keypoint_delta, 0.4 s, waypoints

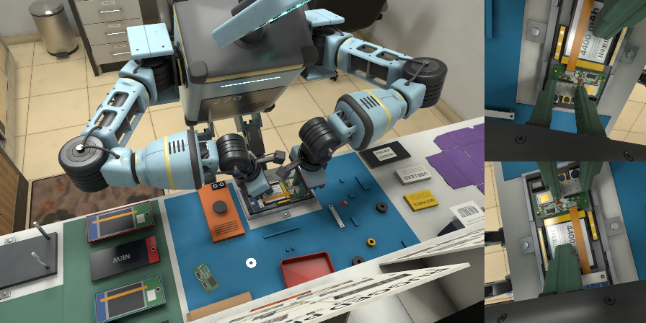R 99 738 517, 48 86 16, 32 0 -95, 0. L 183 730 521, -4 100 7, -33 -8 94, 24. Base. Camera 770, 3 77 64, 100 -4 0

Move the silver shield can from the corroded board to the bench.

R500500498496500506499500498 L508488506503501490497499507 B500500500
